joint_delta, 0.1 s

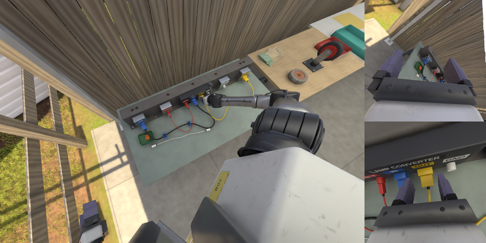R joints -29 52 -8 95 -5 -35 -100, 322 -566 99, 58 -36 -73, -53 -85 0, 54. L joints -17 6 18 131 -123 53 4, 412 275 340, 88 -41 -24, -14 -70 70, 94. Torso joints 635. Base. Head -57 69. Camera 190 -47 898, 20 -31 -93, -84 -54 0

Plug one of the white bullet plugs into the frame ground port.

R472473536557490422514500 L500501501500500501501500 B500500500 E501500
